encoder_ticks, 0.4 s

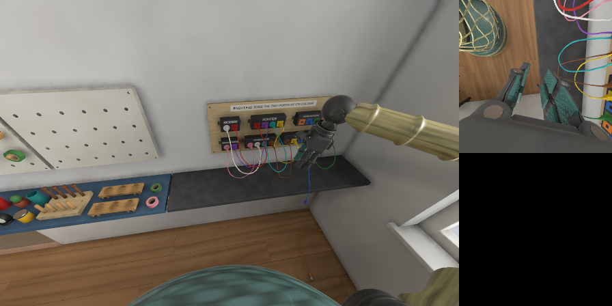R joints 126 80 65 128 -76 -86 -21, 545 -364 1001, 7 15 -99, 93 -36 1, 32. Torso joints 574. Base. Camera 134 -12 1432, 76 -10 -65, -13 -99 0
3482,2954,2789,3508,1185,1074,1810,32,574,0,0,2048

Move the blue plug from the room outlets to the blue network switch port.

3510,2939,2793,3429,1186,1062,1947,32,574,0,0,2048
